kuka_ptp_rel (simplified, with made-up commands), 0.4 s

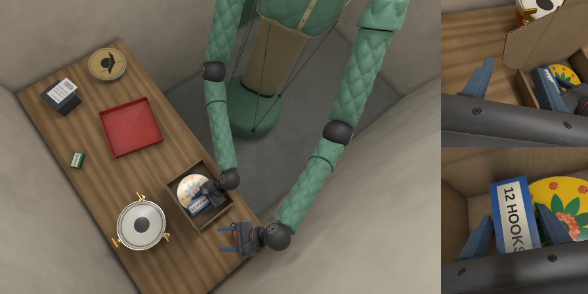R joints 29 0 -35 70 -25 -73 -113, 923 -30 835, 63 -35 -70, -49 -87 0, 62. L joints 42 15 -24 68 67 -65 131, 1013 100 1029, 39 -71 -59, -88 -48 0, 56. Torso joints 890. Base. Camera 986 -14 2002, -29 -3 -96, -40 91 9

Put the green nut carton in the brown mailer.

R: PTP_REL {A1 -0.06, A2 0.14, A3 0.04, A4 0.14, A5 0.08, A6 0.02, A7 -0.07}
